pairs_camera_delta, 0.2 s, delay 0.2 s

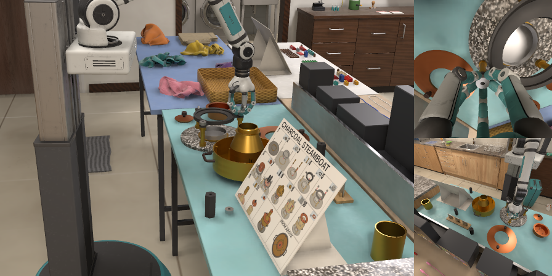R 134 -109 2110, -2 92 40, -20 -39 90, 22, tips 0 -18 146, 17 -6 147, 11 14 147, -11 17 146, -19 -5 146. Base. Camera 847, 2 -92 -39

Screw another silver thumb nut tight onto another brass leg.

position x=+1 y=+1 z=-1 rotation rx=-1.2 ry=+46.3 rz=+19.3 grip=-15 thumb thumb_x=+0 thumb_y=+7 thumb_z=-4 index index_x=-12 index_y=+4 index_z=-6 middle middle_x=-8 middle_y=-10 middle_z=-7 ring ring_x=+7 ring_y=-12 ring_z=-7 little little_x=+13 little_y=+2 little_z=-6 | base forward=+0 left=+0 turn_left=+0.0
